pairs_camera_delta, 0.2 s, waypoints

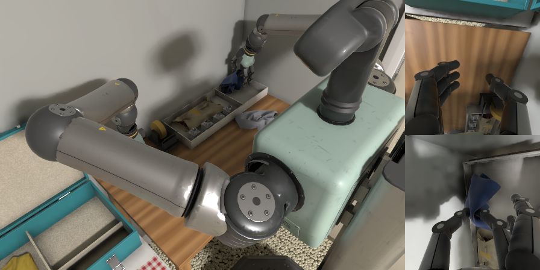R 165 -308 1426, -28 43 86, 65 74 -16, 0, tips 0 -11 146, 23 78 145, 0 7 149, -23 77 145. L -231 97 994, -3 69 73, -71 -53 46, 49, tips 0 34 145, 23 -33 147, 0 -32 147, -23 -33 147. Base. Camera 886, -3 -72 -69

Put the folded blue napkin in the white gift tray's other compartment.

R: position x=+6 y=+8 z=-2 rotation rx=-1.7 ry=+1.3 rz=-1.3 grip=+1 thumb thumb_x=+0 thumb_y=+11 thumb_z=-5 index index_x=+0 index_y=+0 index_z=+0 middle middle_x=+0 middle_y=-17 middle_z=-8 ring ring_x=+0 ring_y=+0 ring_z=+0 | L: position x=+0 y=+0 z=+0 grip=+1 thumb thumb_x=+0 thumb_y=+1 thumb_z=+0 index index_x=+0 index_y=+0 index_z=+0 middle middle_x=+0 middle_y=+0 middle_z=+0 ring ring_x=+0 ring_y=+0 ring_z=+0 | base forward=+0 left=+0 turn_left=+0.0
